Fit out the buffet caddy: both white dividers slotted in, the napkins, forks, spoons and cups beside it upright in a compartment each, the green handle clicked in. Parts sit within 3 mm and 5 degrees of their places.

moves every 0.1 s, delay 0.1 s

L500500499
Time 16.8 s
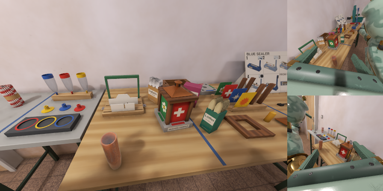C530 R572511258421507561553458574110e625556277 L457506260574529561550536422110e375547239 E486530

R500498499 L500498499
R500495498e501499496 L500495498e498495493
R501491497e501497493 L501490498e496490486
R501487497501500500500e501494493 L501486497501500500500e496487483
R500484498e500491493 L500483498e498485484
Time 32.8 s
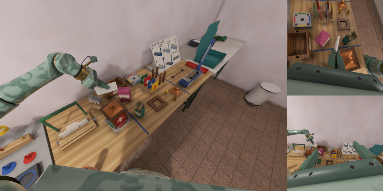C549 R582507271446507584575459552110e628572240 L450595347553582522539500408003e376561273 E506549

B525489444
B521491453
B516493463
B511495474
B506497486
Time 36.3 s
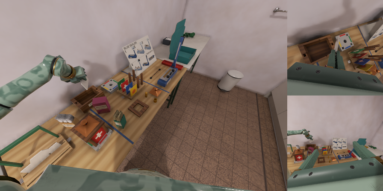C549 R582507271446507584575459551110e630572239 L404600371493580559593484533003e376563273 E506549

L483517506501481499500
L485522505501481498500e506501508
L486525505501481498500e503491511
L487526505501481499500e504487514
L487528504501481499500e506490514
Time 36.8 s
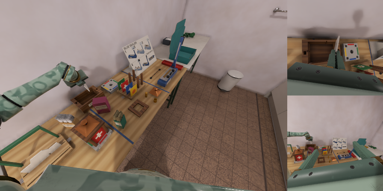C549 R582507271446507584575458551110e630572239 L396611374475580555576481562003e379564277 E506549

L488531504501483498500e509494515
L489533503501485498500e511499514
L493529501501490499500e510502511
L497522500500495500500
L499511500
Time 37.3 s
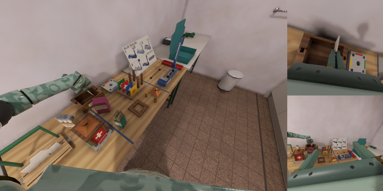C549 R582507271446507584575458551110e630572238 L390627376464580548557478579003e384562285 E506549

hold
hold
hold
L500500499
hold
hold
L500499500
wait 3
L499502500501500500500
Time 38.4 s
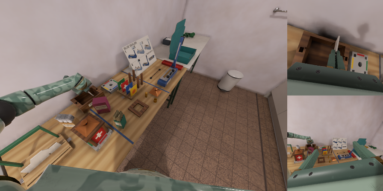C549 R582507271446507584575459552110e629572239 L390629376463580548557479579003e385563285 E506549

L499504500
L499505499
L500505499
L500505499
L500504500
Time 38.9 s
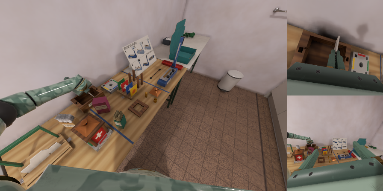C549 R582507271446507584575459552110e629572239 L390632376463579548557478579003e385564285 E506549

L499503499
L499503498
L498503497
L498503497
L498502497498500501500
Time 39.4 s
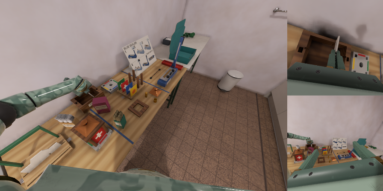C549 R582507271446507584575459552110e629572239 L390632375464579549557477579003e385565285 E506549

L498502497497500501500
L499502500496499502500
L499502501494499504500e508495512
L500502501493500505500
L501501501493500504500
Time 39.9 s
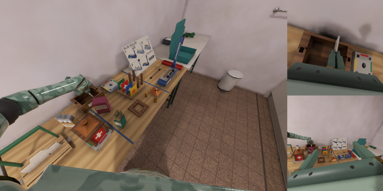C549 R582507271446507584575459551110e629572239 L390632376460580544558484580003e387564287 E506549

L502502501494500504500e511495513
L503501501494500504500
L502501502494500504500
L502501502494500504500e513495512
L501501502
